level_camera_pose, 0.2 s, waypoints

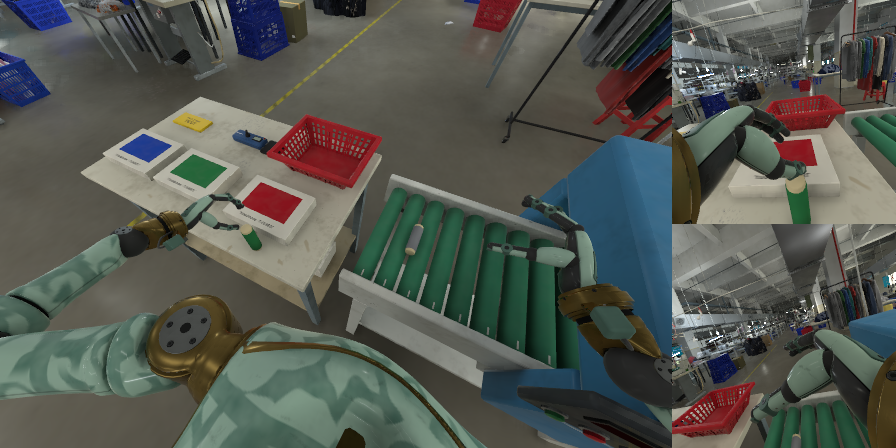R 278 297 194, -61 29 74, 68 -29 68, 81, tips 13 -10 103, 18 89 104, 3 90 105. L -242 450 318, 67 72 18, -5 29 -96, 40, tips 13 -13 105, 18 -66 105, 3 -66 106. Camera 1436, 0 84 55, 100 0 0
R569574298439529574568471568081t500500500i500500500m500500500 L439612329567572518495529404040t500500500i500500500m500500500

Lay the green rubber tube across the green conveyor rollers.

L430615329568571516503519402040t500501500
